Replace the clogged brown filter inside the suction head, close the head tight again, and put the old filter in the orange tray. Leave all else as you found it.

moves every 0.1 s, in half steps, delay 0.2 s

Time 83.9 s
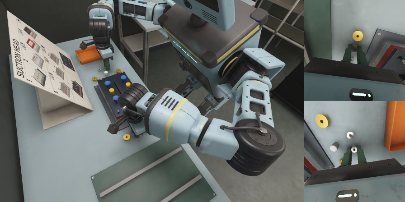C553 R450647414500600500449500586017e453599490 L493647321500600500449500586017e561584283

hold
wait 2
R500496500 L500474500500506500500
R500492500 L500446500500516500500
R500490500 L500418500500538500500
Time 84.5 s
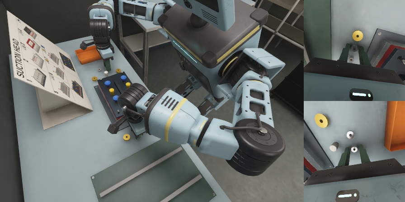C553 R451647414500600500449500586029e453599490 L493647321500600500449500586029e561584283

R500488500 L499406502500560500500
R500486500 L490412517500572500500e488464516
R500484500 L482432539498576499500e470468525
R500482500 L470460562498576499500e451478534
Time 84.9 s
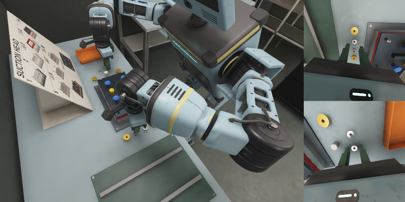C553 R451645414500600500449500586029e453598490 L493631321499600500475499597029e562579284

R500482500 L461486583501574498500
R498482499 L457498595501574498500
R498486499 L457502595500572500490
R500488500 L455502594499570502500e431502559
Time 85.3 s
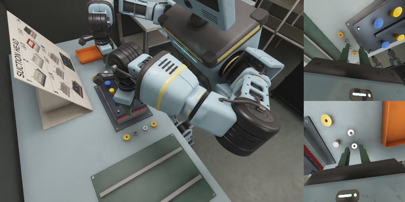C553 R451641414500600500449500586029e453596489 L487621334500600500532500595029e552574292

R500490500 L458502590500566500500e436502562
R500492500 L467502574502554501500e450502553
R500496500 L477502550502538501500e470502535
L488500523502518501500
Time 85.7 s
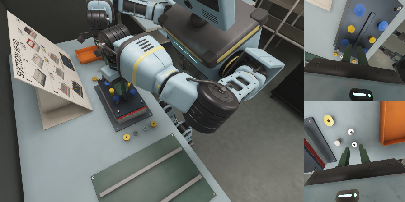C553 R451638414500600500449500586029e453595489 L478621355500600500576500565019e537575305

R500498500 L497500508500506500500
hold
R500500500
hold
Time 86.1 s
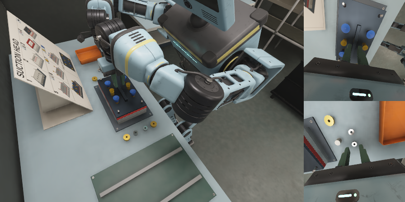C553 R451638414500600500449500586029e453595489 L475622362500600500586500550019e532576310

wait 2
L501514498
L503528500
L502536501
L500536500
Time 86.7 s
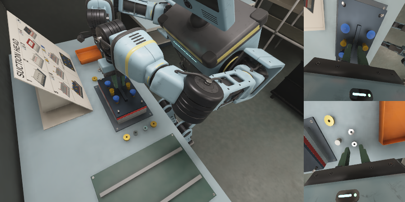C553 R451638414500600500449500586029e453595489 L475624362500600500586500550019e532576310

L500532500
L500524500
L502514501
hold
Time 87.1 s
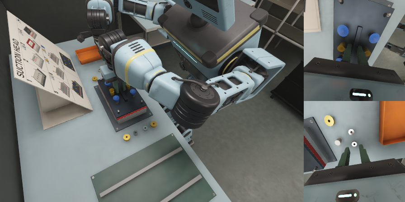C553 R451638414500600500449500586029e453595489 L475631362500600500586500550019e532580308

hold
L498500499500500500481
hold
L500500500
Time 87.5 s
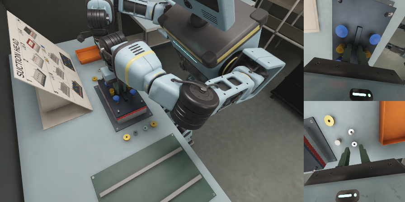C553 R451638414500600500449500586029e453595489 L476632362500600500586500550019e532581308

hold
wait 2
L500482500
L500466500
L500448500e505470506
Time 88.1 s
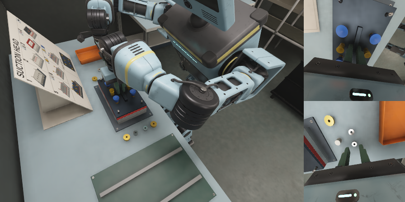C553 R451638414500600500449500586029e453595489 L475632362500600500586500550012e532581308

L506444492e513468499
L522458462e529482474
L542482431e552496444
L551494414e566504432
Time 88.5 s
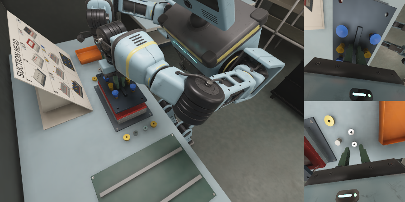C553 R450638414500600500449500586029e453595489 L476622360500600500586500550012e533576309

L555496412e568508435
L554496413e572508441
L553498415e577512444
L553498412e576512451
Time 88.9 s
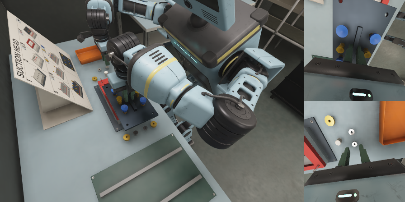C553 R451638414500600500449500586029e453595489 L487622341500600500586500550012e546577295

L553498412e577512457
L553502415e578512462
R502498501500502500500 L553506415e578518467
R502490501500514500500 L553510415e577524471
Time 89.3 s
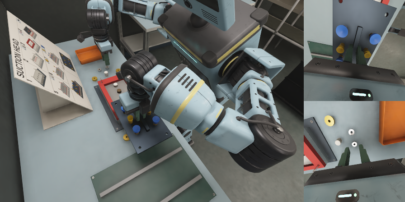C553 R451638414500600500449500586029e453595489 L499622322500600500586500550012e563580284

R500476500500528500500 L553516415e579526475
R500464500500542500500 L552522417e577522481
R501456498500554500500 L552524417e571524487
R502458494500558500500 L551524418e569526490
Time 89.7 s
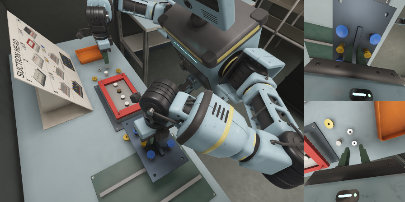C553 R451634414500600500463500593029e453594489 L510626302500600500586500550012e580585277

R505464486500560500500 L548526422e565520495
R509476477500560500500 L535540444e546516498
R512486469500558500500 L518552471
R512492462500560500500 L505540489
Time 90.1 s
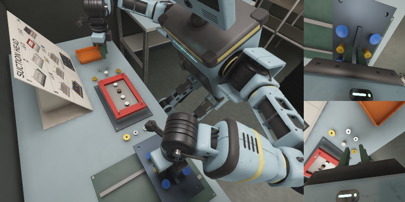C553 R451626412500600500506500600029e453589486 L521633284500600500586500550012e596591275

R516498457500560500500 L501522498
R518500454500560500500e498480454
R515500454500558500500 L500500503
R515500454499558502500
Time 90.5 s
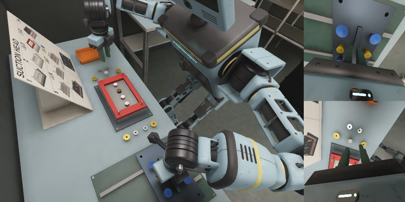C553 R454624403500600500550500587029e452586478 L522641282500600500586500550012e599594274

R516502457499556502500
R512500467500544500500
R508500479500528500500
R504500491500514500500
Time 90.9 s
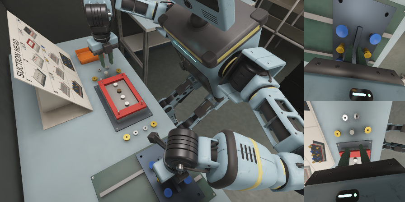C553 R458624393500600500581500559029e452583469 L522641282500600500586501551012e599594274

hold
R500500500
L500500500
R502500497
R512500479
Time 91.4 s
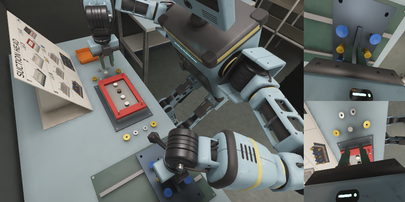C553 R458624391500600500586500551029e452582465 L522641282500600500586501551012e599594274

R526500457
R540500433
R551502418e516488416
R552510417e520490416
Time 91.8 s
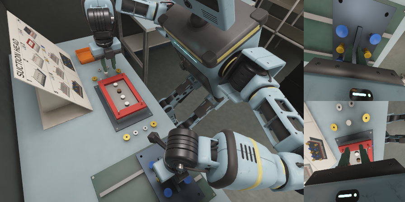C553 R462624384500600501586499551029e452582460 L522641282500600500586501551012e599594274

R546520425499502502500
R528532454
R510538483
R501526498
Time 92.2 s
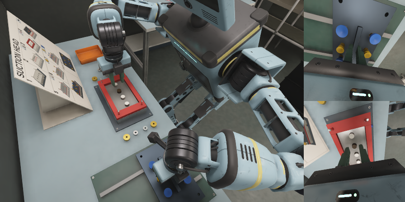C553 R472627367500600501586500550029e456580442 L522641282500600500586501551012e599594274

R500510500
hold
hold
hold
hold
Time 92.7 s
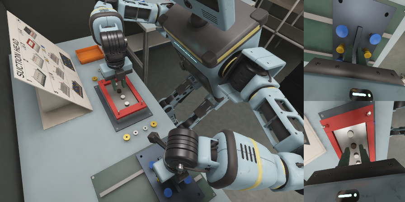C553 R473632366500600500587500550029e456583440 L522641282500600500586501551012e599594274

hold
R498512499
R497524498
R497526500
R500522500
R500514500
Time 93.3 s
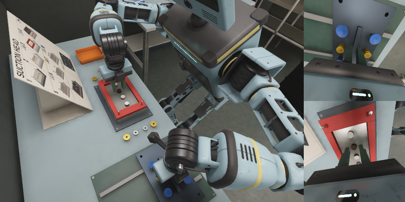C553 R472635366500600500587500550029e456584440 L522641282500600500586501551012e599594274

hold
hold
R500500500500498500483
hold
hold
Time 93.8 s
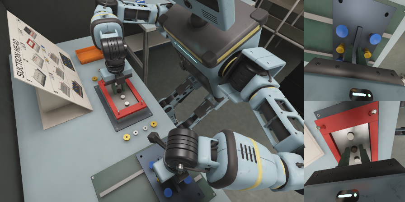C553 R472638366500600500586500550029e455586440 L522641282500600500586501551012e599594274

hold
hold
hold
hold
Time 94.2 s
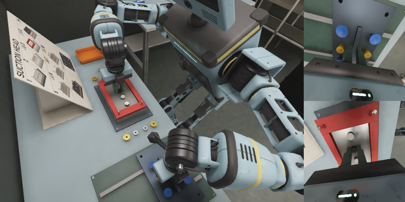C553 R472638366500600500586500551017e455586440 L522641282500600500586501551012e599594274

R500500500500500500494
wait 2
R500482500
R500460500
R498436503
R491426513
R472444539
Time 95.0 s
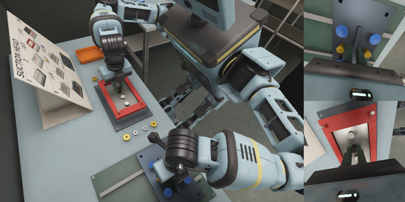C553 R472633366500600500586500551017e456584440 L522641282500600500586501551012e599594274

R454472565e484488567
R443492580e480500587
R442498581e483506589
R442502581
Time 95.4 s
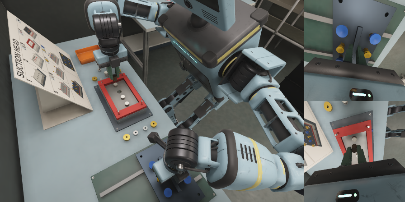C553 R467622374500600500586500551017e455579448 L522641282500600500586501551012e599594274

R442502581
R442502581
R442500581
R442502581
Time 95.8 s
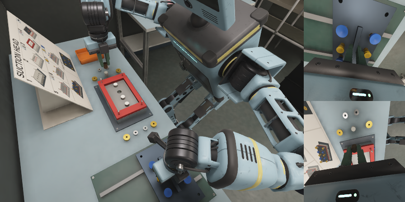C553 R454622393500600500586500551017e452581467 L522641282500600500586501551012e599594274

R442502581e509512573
R440500580e513510571
R440500580e515510565
R442502581e518510562
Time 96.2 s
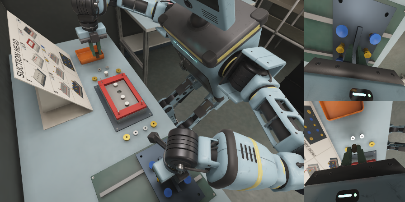C553 R442622411500600500586500551017e453585484 L522641282500600500586501551012e599594274

R443506580
R450524570500502500500
R458542559
R476548534
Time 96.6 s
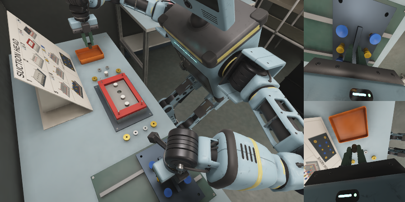C553 R429623429500600500586500551017e457587497 L522641282500600500586501550012e599594274

R492542511
R499524502
hold
R501500498
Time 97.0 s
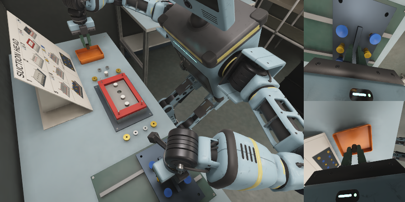C553 R423632438500600500586500550017e459592503 L522641282500600500586501550012e599594274

hold
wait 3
R500514500
R500530500
R500540500
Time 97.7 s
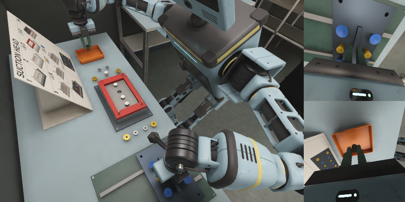C553 R424633438500600500586500550017e459592504 L522641282500600500586501550012e599594274

R500540500
R499532502
R499520502
R500508500
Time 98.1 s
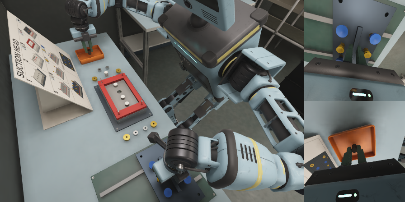C553 R424641437500600500586500550017e459595504 L522641282500600500586501550012e599594274

R500502500500500500517
hold
hold
hold
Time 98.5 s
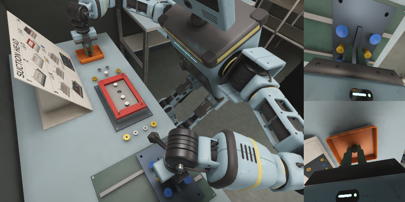C553 R424643438500600500586500550019e459596505 L522641282500600500586501550012e599594274

hold
hold
R500474500e500484500
R503450495
R522452469
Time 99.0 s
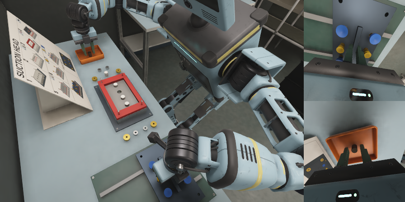C553 R424643438500600500586500550034e459596505 L522641282500600500586501550012e599594274

R546470442
R559484424
R562496419500498500504
R564502418e481488440
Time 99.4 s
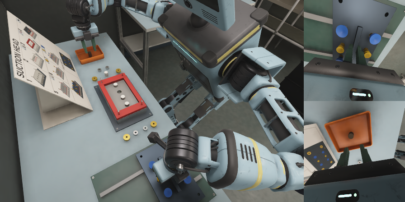C553 R430634429500600500586500550034e457592500 L522641282500600500586501550012e599594274

R564500418e484484437
R565500419e486486434
R562504424
R541514446
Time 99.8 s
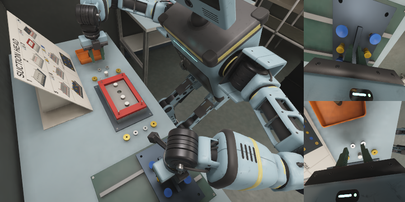C553 R444634410500600500586500551038e453589487 L522641282500600500586501551012e599593274

R521524471
R507520490
hold
hold
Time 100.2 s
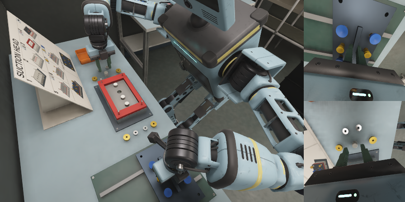C553 R451637400500600500586500551038e451589476 L522641282500600500586501550012e599594274

hold
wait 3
R502514501
R503528502
R502532501
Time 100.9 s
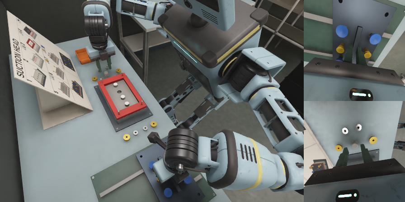C553 R451638400500600500586500551038e451590476 L522641282500600500586501550012e599594274

R500526500
R500516500
hold
hold
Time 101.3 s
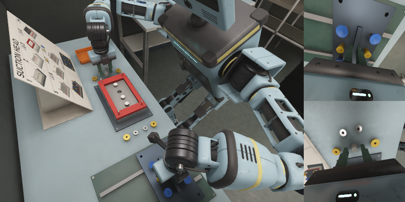C553 R452644400500600500586500551038e450593476 L522641282500600500586501550012e599594274

R500500500500500500474
hold
hold
hold
hold
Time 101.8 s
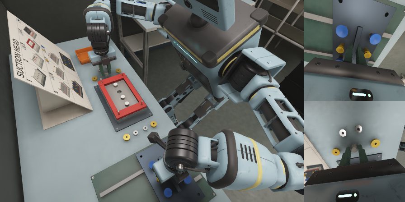C553 R452644400500600500586500551017e450593476 L522641282500600500586501550012e599594274

R500500500500500500494
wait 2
R500474500
R500446500
R501420498e506456492
R507410490
